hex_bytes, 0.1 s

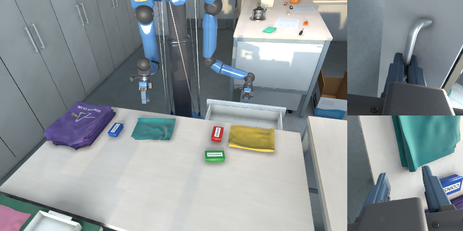R -238 797 1148, -7 91 -40, -16 -41 -90, 50. L 422 996 1281, -26 57 -78, -17 -82 -55, 10. Base. Camera 1713, -5 63 78, 100 8 0

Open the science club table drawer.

8008008008008008007848027EF7E8800800800FEC800800800
